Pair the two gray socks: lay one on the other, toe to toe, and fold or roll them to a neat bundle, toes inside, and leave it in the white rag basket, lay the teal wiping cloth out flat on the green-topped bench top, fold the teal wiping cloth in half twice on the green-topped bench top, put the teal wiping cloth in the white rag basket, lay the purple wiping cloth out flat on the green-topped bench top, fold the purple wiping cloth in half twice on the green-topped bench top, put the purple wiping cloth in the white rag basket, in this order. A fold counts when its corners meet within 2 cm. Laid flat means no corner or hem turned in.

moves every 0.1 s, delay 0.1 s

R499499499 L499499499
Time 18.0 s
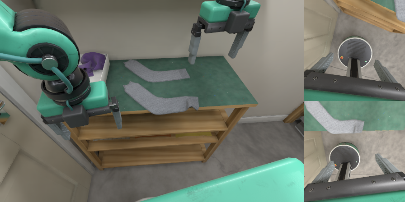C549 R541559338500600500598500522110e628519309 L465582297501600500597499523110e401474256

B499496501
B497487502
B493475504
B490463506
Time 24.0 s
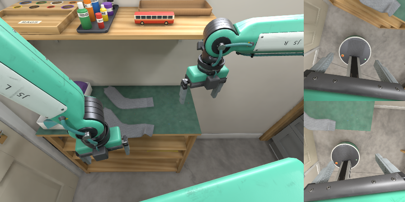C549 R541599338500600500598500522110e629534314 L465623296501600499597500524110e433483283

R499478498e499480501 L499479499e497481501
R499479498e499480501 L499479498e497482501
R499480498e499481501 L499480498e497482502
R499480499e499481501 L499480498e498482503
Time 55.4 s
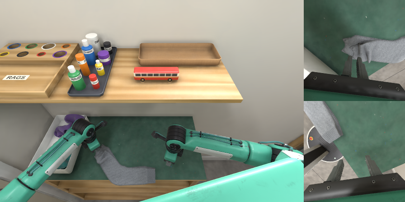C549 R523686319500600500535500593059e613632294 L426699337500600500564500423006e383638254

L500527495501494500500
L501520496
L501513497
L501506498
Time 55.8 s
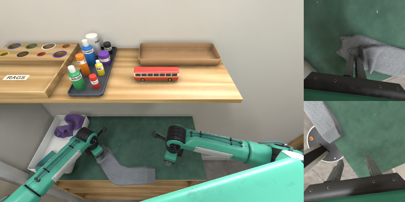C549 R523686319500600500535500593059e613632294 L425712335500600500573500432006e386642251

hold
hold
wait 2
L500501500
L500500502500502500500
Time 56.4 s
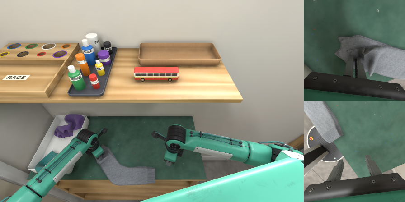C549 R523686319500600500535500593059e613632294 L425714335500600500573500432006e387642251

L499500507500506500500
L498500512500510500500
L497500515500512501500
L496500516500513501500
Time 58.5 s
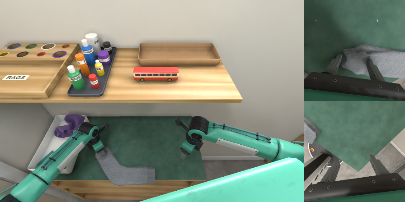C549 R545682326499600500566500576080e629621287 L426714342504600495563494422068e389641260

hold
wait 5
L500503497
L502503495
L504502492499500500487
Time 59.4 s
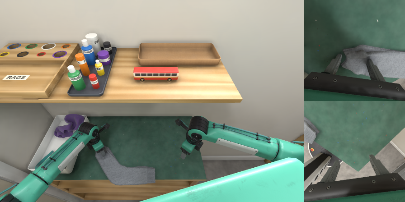C549 R545683326500600500565500576080e629621288 L426714343504600496563494422068e389641260

L506502490
L506502491500500499482
L506501492
R500499499 L504502493500500500490
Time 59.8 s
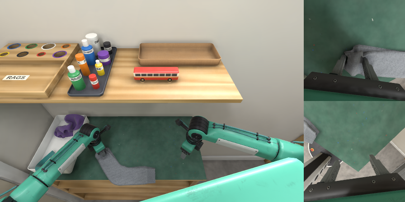C549 R545682326499600500565500576080e629620287 L428714340505600495563493423041e389641258

L505502492500500501490
L504502493500500501490
L504503492500501500490
L502503495500500500490
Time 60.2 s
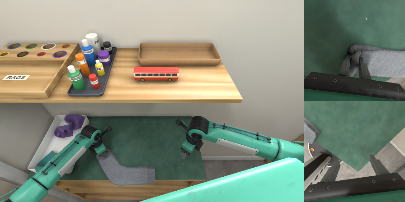C549 R545682326500600500565500576080e630620287 L430714337504600495563493423020e389642256

L502503495500500500490
L499503498500500500495
L499503499500500500495
hold
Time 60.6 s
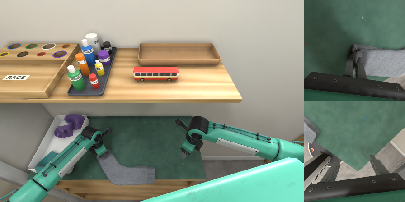C549 R545682326499600500565500576080e629620288 L431714336505600495563493423007e389642256

hold
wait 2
L500495498501499501500
L503486496502498502500
L510474494504495504500
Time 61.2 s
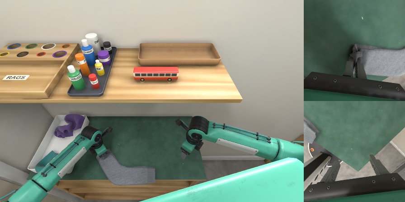C549 R545682326500600500565500576080e630620287 L431712336504600496564494423007e389642255

L517464490505492505500
L524461485506488506500
L530463482506485508500
L536470480507483509500
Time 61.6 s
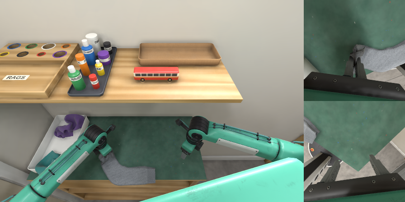C549 R545682326500600500565500576080e630620287 L440697331495600504574506433007e389643252

L540479478507481510500
L542492476506479511500
L543504475506478512500
L542513475505479512500
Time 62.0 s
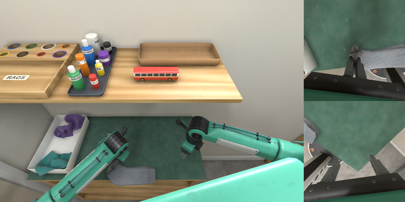C549 R545682326500600500565500576080e630620287 L457691321478597510588524460006e401650250

L540520476503480511500
L536526477502482509500
L532527480502484506500
L525523484501487504500
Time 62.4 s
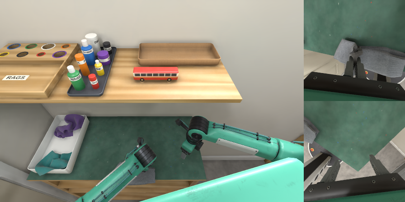C549 R545682326499600500565500576080e629620287 L474701311461592505591540488006e422656248

L518518488500491502500
L510512492500495501500
L504506496501497500534
hold
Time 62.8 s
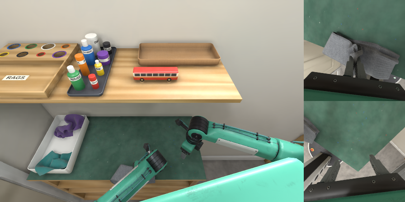C549 R545682326499600500565500576080e629621287 L481708307457590500590543499006e433658245

hold
hold
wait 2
L500498499
L505492499500500499500
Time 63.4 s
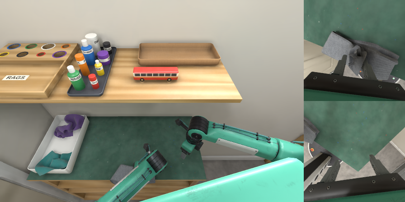C549 R545682326499600500565500576080e629620287 L481708307457590500590543500040e434658245

L511484499500500498504
L519474499500500492500e506499504
L526467500500500485509
L529465500500500479500
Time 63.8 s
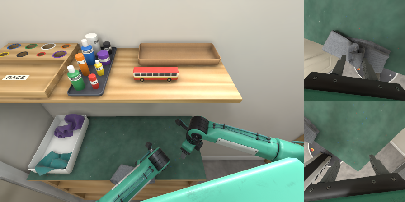C549 R545682326499600500565500576080e629620287 L486701306463593500593537500044e436658245

L529468499500500476500
L522476499501500480500
L514484499501500486500
L507492499500500493500
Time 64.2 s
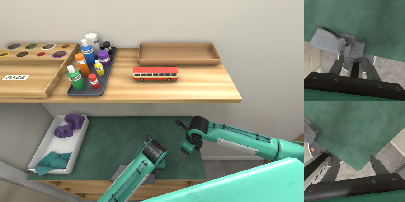C549 R545682326499600500565500576080e629621288 L498688307493600500600507500053e438659242

hold
hold
hold
hold
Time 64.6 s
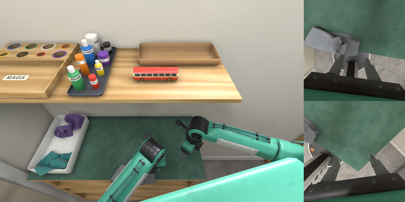C549 R545683326499600500565500576080e629621287 L499686307500600500600500500053e439659241

hold
L499500499
hold
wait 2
L500507499
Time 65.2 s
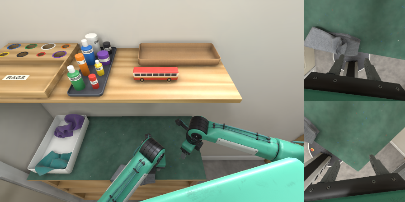C549 R545682326499600500565500576080e629621287 L499686307499600500600501500053e439659241

L502516499500500501500
L504527499500500503500
L505536499500500504500
L504539499500500504500
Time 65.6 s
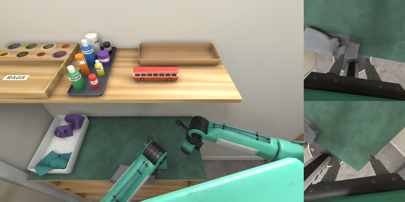C549 R545682326500600500565500576080e629621288 L501696307496600500600504500053e440659240

L503536499501500503500
L501529499
L500523498
L499516498
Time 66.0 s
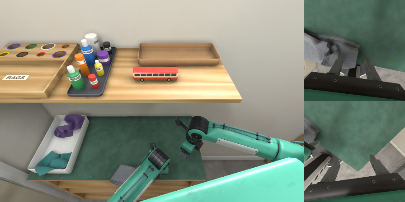C549 R545682326500600500565500576080e629621287 L502711307492600500600508500053e441659240

L499510499
L499504499
L499502499500500500503
hold
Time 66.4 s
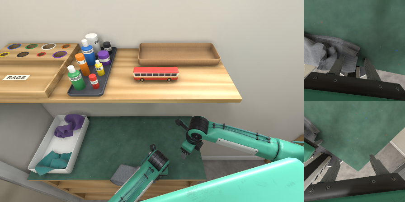C549 R545682327500600500565500576080e629621288 L502714307493600500600507500053e442659240

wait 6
L499502499
L496502499
L494502499500500500489
L491502499
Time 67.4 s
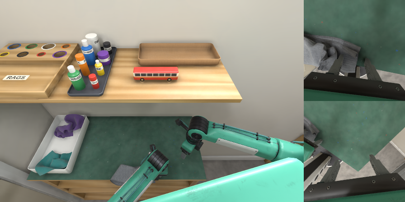C549 R545683327499600500565500576080e629621288 L502714307493600500600507500056e441659239

L490501499500500501487
L491501498
L493501498500500500490
L492501499
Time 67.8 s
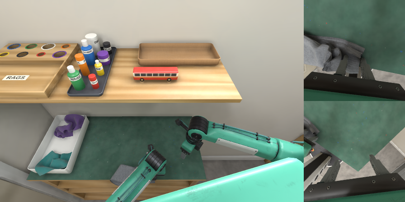C549 R545682326500600500565500576080e629621288 L499714307493600500600507500033e439659239

L493502499500500500490
L492502499500500500490
L495502498500500499493
L496502498500500500494
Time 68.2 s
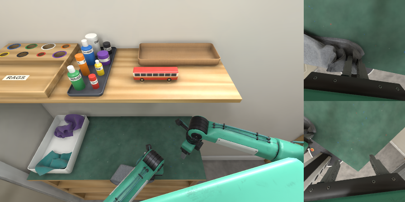C549 R545682327499600500565500576080e629621288 L497714307493600500600507499012e437660238

L498503499
hold
hold
L498502498500499500490
hold
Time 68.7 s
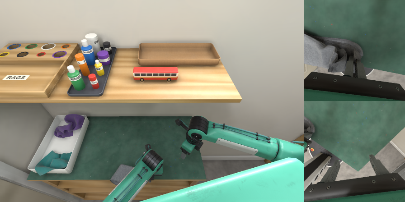C549 R545683327499600500565500576080e629621288 L496714308493600500600507499006e437660238

L498503499
hold
hold
L496495499500500498500
L492486499500500496500
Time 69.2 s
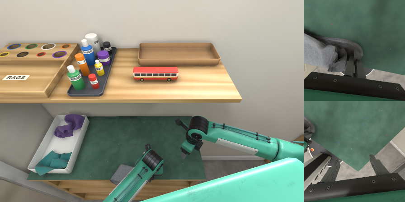C549 R545682327499600500565500576080e629621288 L496714308493600500600507500005e437660238

L486473499501500492500
L479463499500500489500
L469466500500501487500
L461476500500501486500
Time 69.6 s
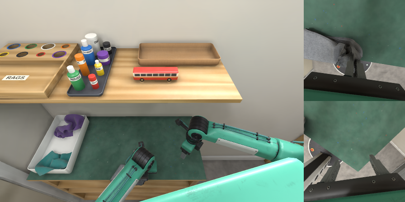C549 R545682326499600500565500576080e629621287 L490703307504600500600496500005e430660234

L455493500500500485500
L454507501500500484500
L458515500500501487500
L466517500500500491500
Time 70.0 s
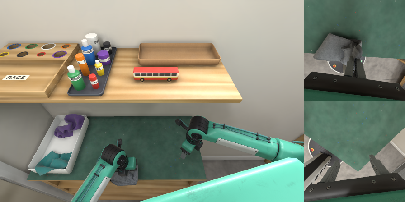C549 R545682326499600500565500576080e629620288 L472699308526597500597474499005e415658226

L478515499
L489510499500500498500
L496505499
L499501499500500500535
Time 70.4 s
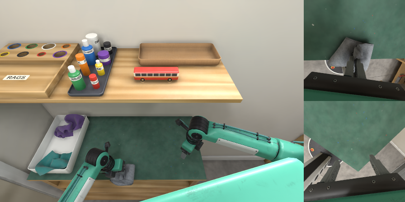C549 R545682326500600500565500576080e630620288 L462706309535594499594465499005e408657222

hold
hold
hold
hold
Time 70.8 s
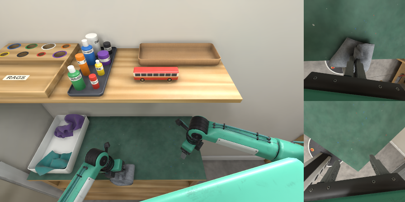C549 R545682326500600500565500576080e629620288 L462706309534594499594466499015e408657222

hold
L499499499
L497494499
L494488499501501501503
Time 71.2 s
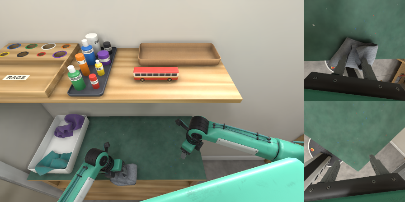C549 R545682326500600500565500576080e629620287 L462706309534594499594466499040e408657222

L492480500501504503500
L492474499501508505512
L497474499503515509500
L504477500504522514512
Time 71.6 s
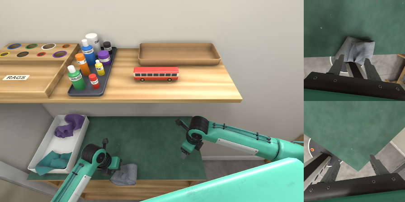C549 R545682326500600500565500576080e630620288 L459697309528596498595472489055e404656224

L508480500504526516500
L509483499504528516511
L508488499504530512500
L507492499502531507510
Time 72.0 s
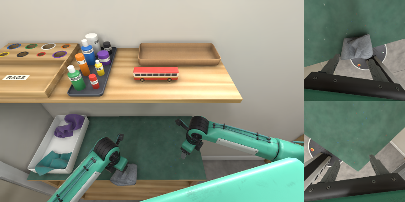C549 R545683326500600500565500576080e629620287 L462689309505600499586496450078e401653237

L505496499501532503500
L503498499500533501510
L503499499500533500500
L504500499500533499510
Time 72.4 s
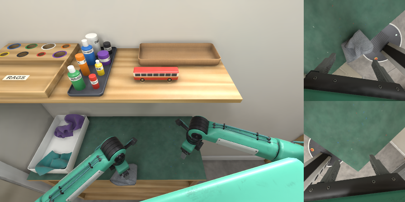C549 R545682326500600500565500576080e630620287 L465687309499600500552500414098e396649247

L504500498500532499500
L503499499500530500500
L502499499500522500500
L502499499500514500500
